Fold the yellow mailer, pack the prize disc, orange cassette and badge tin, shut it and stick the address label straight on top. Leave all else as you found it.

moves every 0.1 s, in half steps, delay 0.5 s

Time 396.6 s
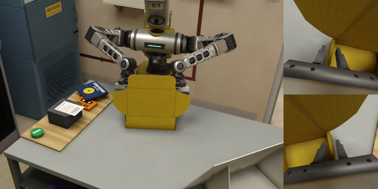C533 R487715554497588452400500506030e445657637 L543716550497586450400500505030e606655613

R439502588509526496497 L414498542509528504497
R440502586509528496500e452490564 L414500544509528504500e451500490
R442500584507528497497 L415500544509528504496
R444500584507528497500 L413498545509526504500
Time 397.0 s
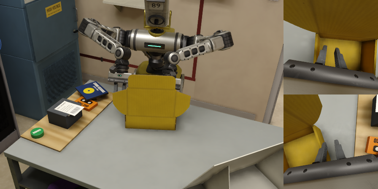C533 R475710571490590457403501524020e431649650 L527711558485589456403496525020e599654611

R444500583507528495496 L411498547510526502497
R443500580505528495500 L411498547510528502500
R445500581505526495500 L413500547510528502500
R447500581507526495500e455542568 L410498549510528500500
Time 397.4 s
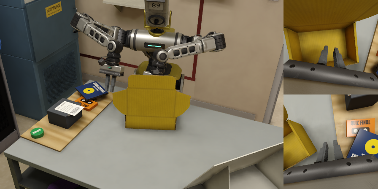C533 R463710588486592463409503541017e422648660 L511710566476591466410492542017e592654609

R447500579507528495497 L410498551510528500497
R446500577506528493500 L408498553510528500500
R448500573504526493495 L410500551510526500495
R451502572505526495500e470570565 L411504553508526500500
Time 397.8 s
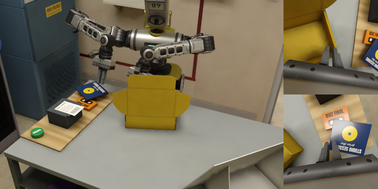C533 R449709608482594470421504561010e410652679 L489710577468593480422486561010e574657607

R459522559505522497500 L428522542506522499500
R474554536502514498500 L456554526504514499500
R487556516502506498500 L482558511
R495528505 L496530501
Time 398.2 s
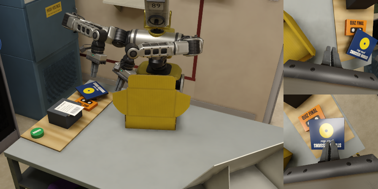C533 R439709623481595477433505574004e403660691 L472709587466594493434481573005e560661608

L500504500500500502500
hold
hold
hold
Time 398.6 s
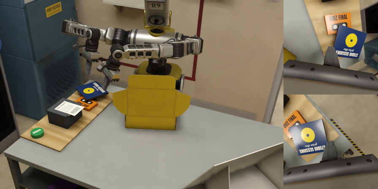C533 R431715635481596481445505583000e399674702 L456715596467594503446478581000e544667613

hold
R500498502
R499498504
hold
